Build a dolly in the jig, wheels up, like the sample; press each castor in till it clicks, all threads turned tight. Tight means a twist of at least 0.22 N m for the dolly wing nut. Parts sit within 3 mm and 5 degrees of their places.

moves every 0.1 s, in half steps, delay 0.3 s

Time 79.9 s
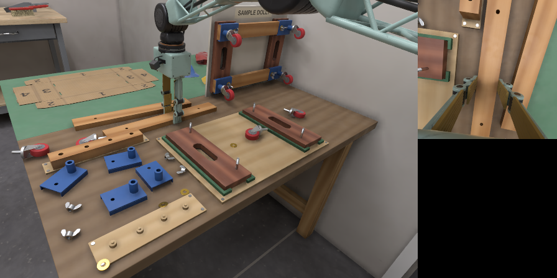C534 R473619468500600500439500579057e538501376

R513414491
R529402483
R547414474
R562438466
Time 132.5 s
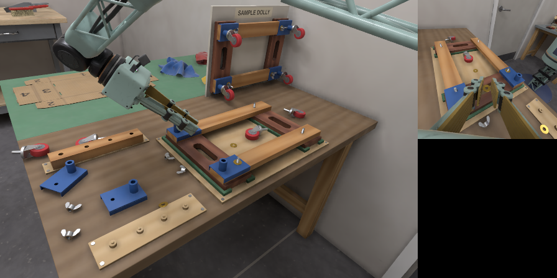C534 R491596412580559507510499401022e506492343

R496514556502452505500
R495518536500468504500
R498514517501484503500
R499506506
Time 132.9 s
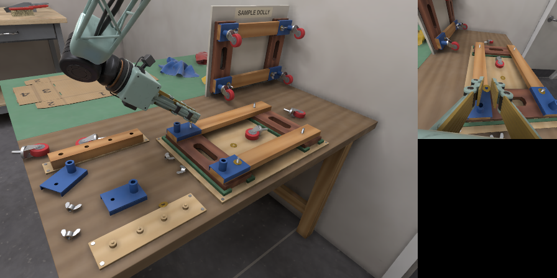C534 R491598429570558542552499415022e506477338

hold
hold
hold
R500506500
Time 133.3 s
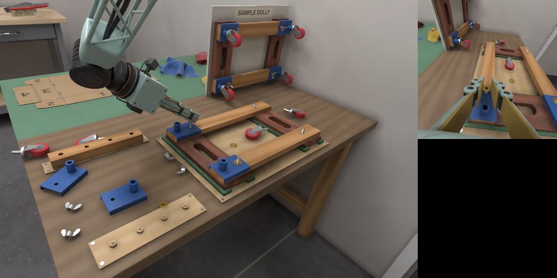C534 R491600433564559549561501421022e508473337

R500510500
R500510500
R500510500
R500510500
R500510500
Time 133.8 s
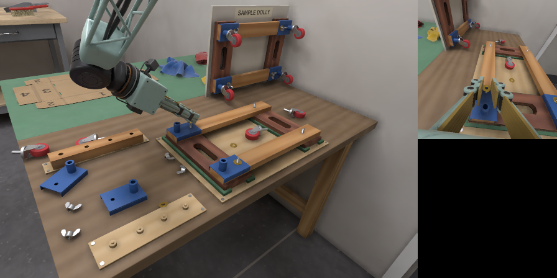C534 R491601433564559549561500421022e508473338

R500510500
R500510500
R500510500
R500510500
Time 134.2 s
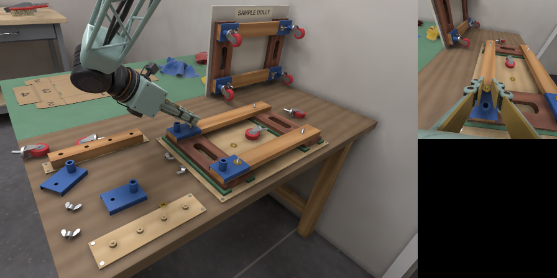C534 R491603433564559549561500420022e507475338

hold
hold
hold
R500500500500500500514
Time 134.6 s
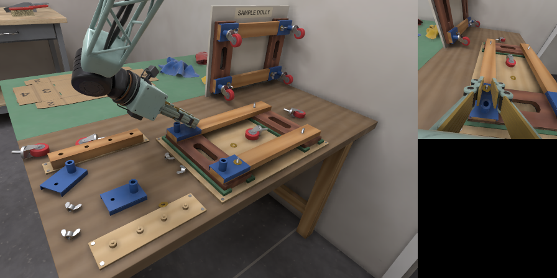C534 R491606433564559549561500421022e507477338

hold
hold
hold
hold
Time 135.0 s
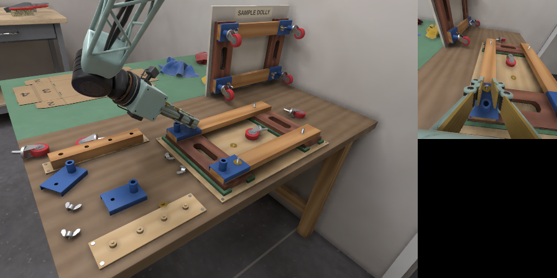C534 R491606433564559549561500421022e507477338

hold
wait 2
R500478500
R499454497499500502503
R492432485490498511500
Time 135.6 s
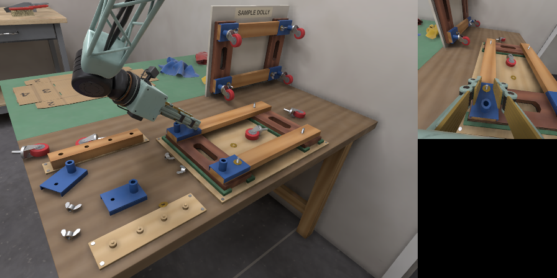C534 R491606433564559549561500421036e507477338

R485428472482496522508
R479440458472496533500
R471466443463494542504
R466488438458494548500
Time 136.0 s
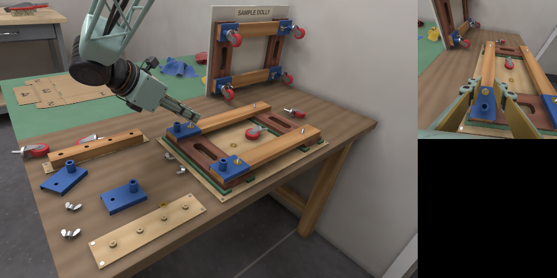C534 R489595430560564548562500422043e512461335

R465496436454494551504
R465508440455494549500
R468518444457494546500
R472542453463494537500
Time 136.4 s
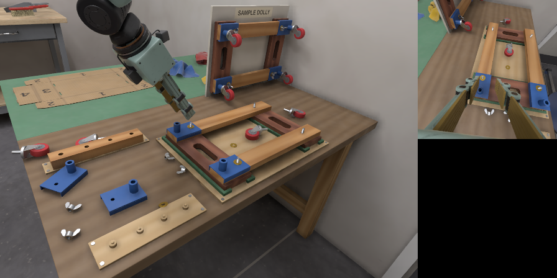C534 R483589418535588532566501425051e526437333

R478564464469496531500
R485568477476498521500
R494554490487500512503
R497532496495500506500
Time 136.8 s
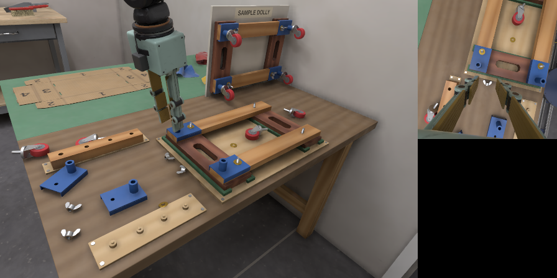C534 R478593408510599511570501428052e534432337

R499512497
hold
hold
hold
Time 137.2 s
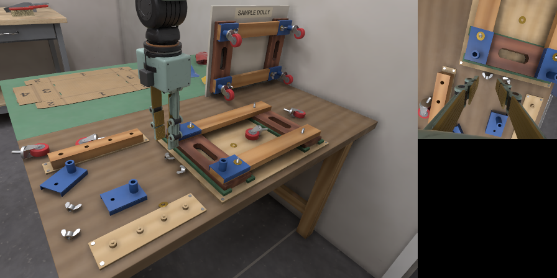C534 R475605404501600500570500429052e534438343

hold
R499522502500504500500
R500544504500508500500
R500558504
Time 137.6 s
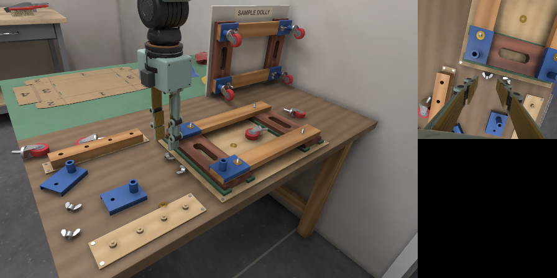C534 R476605404500600500570500429055e535438343

R500556500499504502500
R500546500
R500532500
R500512500502500501500
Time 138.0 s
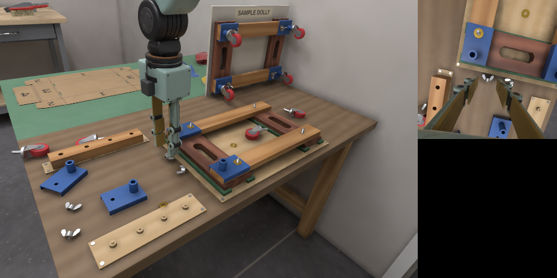C534 R475613405500600500568499427055e533444346

hold
hold
hold
R500500500500500500472
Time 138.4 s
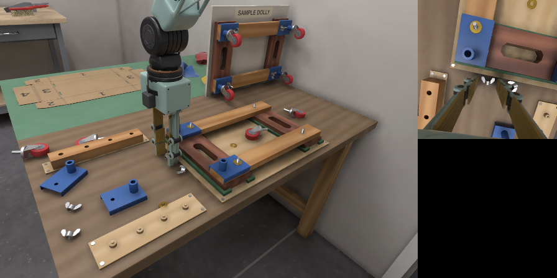C534 R475620405500600499567500426055e531448348

hold
hold
hold
hold
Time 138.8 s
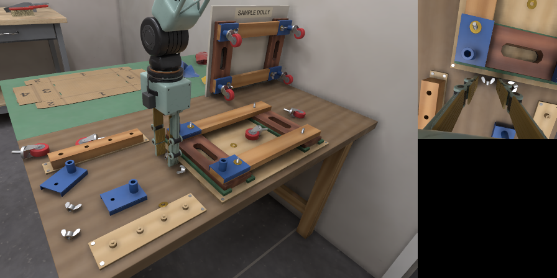C534 R475620405500600500567500426046e531448348

hold
hold
hold
R502476501
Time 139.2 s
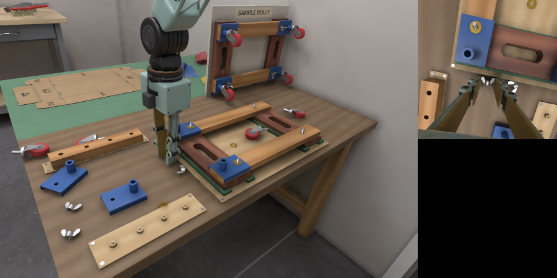C534 R475620405500600500567500426037e531448348

R506450501
R527424500496502496500
R554418500490502493500
R585436500485504490500
R607462500482506487500
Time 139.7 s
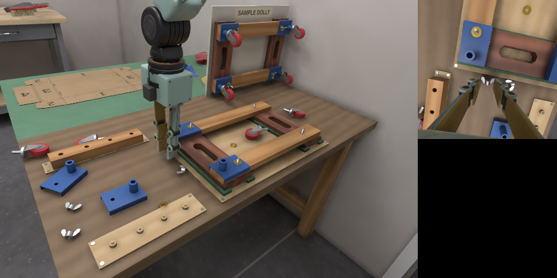C534 R478610405500600500566500425037e535441346

R620490502479504483500
R623498501479504483500
R623502501479506483500
R623502499479506483500
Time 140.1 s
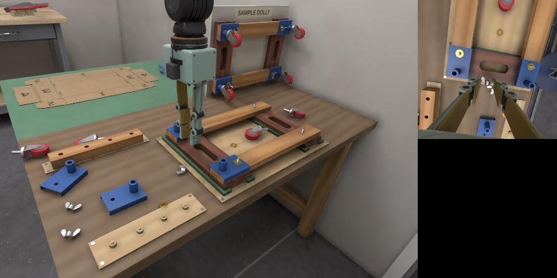C534 R499601405507599489564487424037e546434350

R620504502481504484500
R611510502482504487500
R582518501486502488500
R550524498491500491500
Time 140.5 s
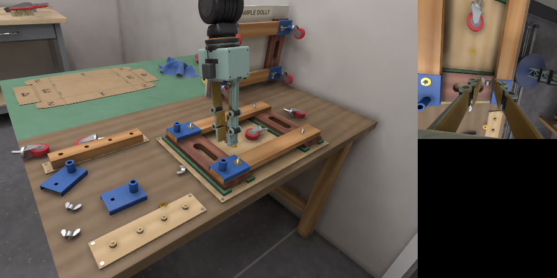C534 R522601405514596476559473424037e554434356

R523522498
R506516501500500496500
R500514500499500497500
R500514500
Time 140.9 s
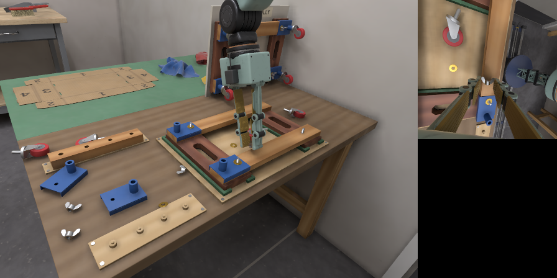C534 R538605405519593468556463426037e562438364

hold
R500502500
R500502500502500501500
hold
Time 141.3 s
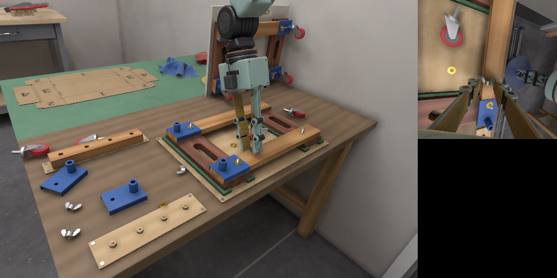C534 R538607405521592467555461426037e560441365

hold
R500502500500500500510
R500502500500500500509
hold
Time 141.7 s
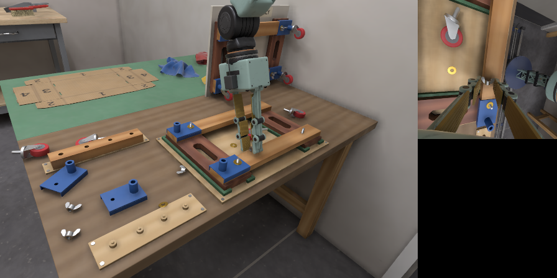C534 R538607405521592468556462426037e560441365

hold
R500498500499500502500
R502498501494504508500
R504496504487508516500
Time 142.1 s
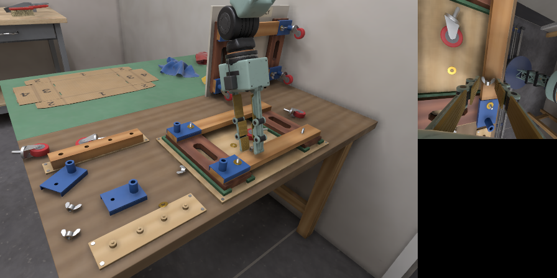C534 R538608405521592468555462426046e560441365

R508496506478514527500
R510496507470518537500
R512498511468522542500
R511500510467522544500
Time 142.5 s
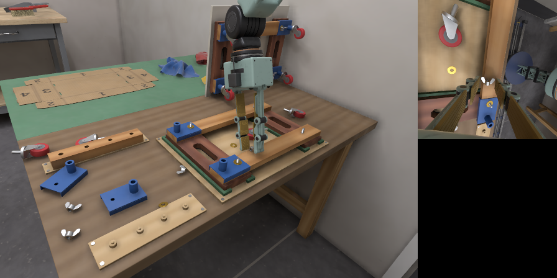C534 R539607406509591459556461427046e567443370

R509500509469522543500
R510502507471520539500
R508500506478516529500
R504502506485512521500
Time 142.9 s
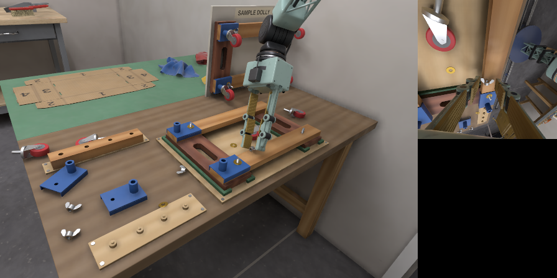C534 R541607407481580443556461427046e581450380

hold
hold
hold
R500500500500502500500
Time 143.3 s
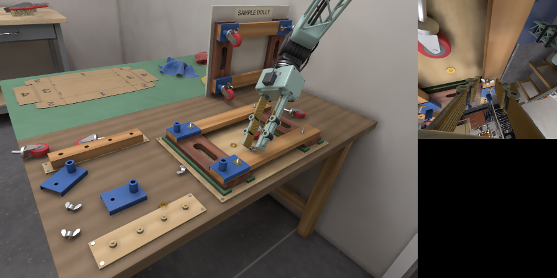C534 R542607409461566435557462427046e594461390

R501502498500504500500
hold
R500500500
hold
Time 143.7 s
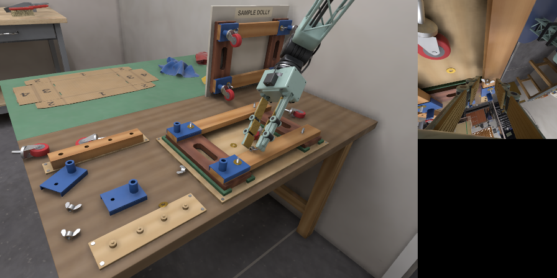C534 R542607408460565436556462426046e594461390

R500500500500500500481
hold
hold
hold
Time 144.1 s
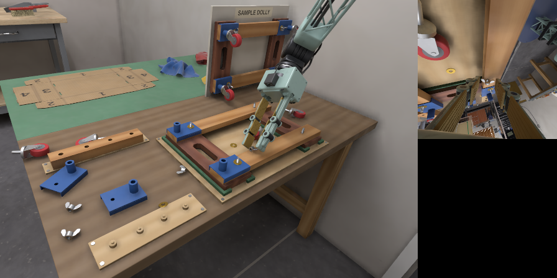C534 R542607408459565436555462426046e595460390

hold
hold
hold
hold
